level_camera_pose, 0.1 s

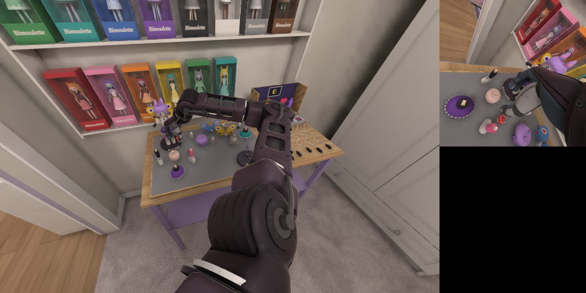R -185 391 465, 0 100 -1, -86 0 51, 40, tips 13 13 105, 20 66 105, 5 66 105, -8 34 56, -18 33 50. Base. Head -68 43. Camera 1348, 0 69 73, 100 0 0
R454598366500600499414500551040t500500500i500500500m500500500r500500500l500500500 B500500500 E500500

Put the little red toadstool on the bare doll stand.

R454598367500600500414500551040r500500499l499500500
